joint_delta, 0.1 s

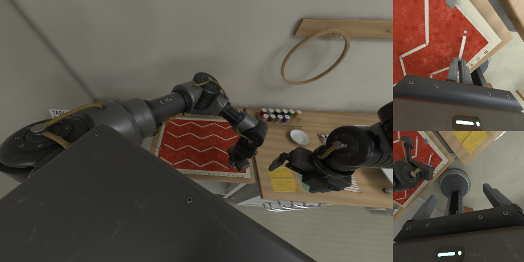R joints 107 23 -93 141 -80 12 -151, 355 -154 1108, 0 0 -100, 0 -100 0, 110. L joints 76 -2 -111 90 -70 -14 147, 415 0 848, 0 0 -100, -57 -82 0, 6. Torso joints 837. Base. Head 32 56. Camera 111 38 1520, 47 30 -83, 53 -85 0

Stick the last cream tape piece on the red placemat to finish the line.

R500500500499500500500500 L493503495495511492486498 B500500500
